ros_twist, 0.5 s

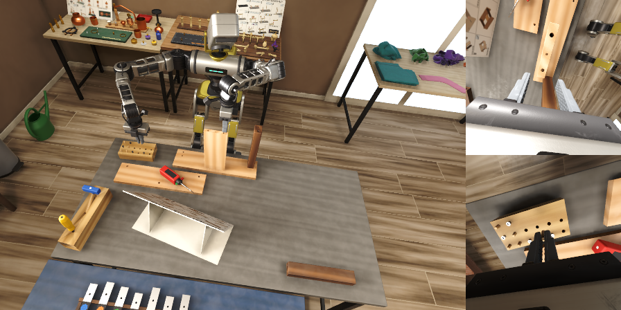R 481 -332 870, 0 0 -100, 0 100 0, 6. L 513 108 1106, 2 -1 -100, -100 1 -2, 50. Base. Camera 1331 177 1921, -63 -2 -78, -12 99 8

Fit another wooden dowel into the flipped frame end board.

right_twist: {linear: {x: -0.017, y: 0.220, z: -0.029}, angular: {x: 0.00, y: 0.00, z: 0.00}}
right_gripper: {position: 0.000}
left_twist: {linear: {x: 0.000, y: 0.000, z: 0.000}, angular: {x: 0.00, y: 0.00, z: 0.00}}
left_gripper: {position: 0.050}
cmd_vel: {linear: {x: 0.000, y: 0.000}, angular: {z: 0.000}}
